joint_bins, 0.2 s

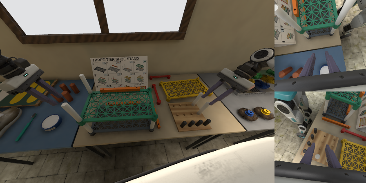R joints 50 91 -58 83 122 -89 -104, 349 -480 182, -3 51 -86, 100 7 1, 40. L joints 71 46 -53 74 86 -105 -76, 529 303 219, -5 -26 -96, -98 20 0, 38. Torso joints 396. Base. Head -15 47. Camera 147 -20 585, 66 -18 -73, -26 -97 0

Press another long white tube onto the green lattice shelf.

125 124 126 109 127 124 111 80 128 128 128 128 128 128 128 75 128 128 128 128 128 128
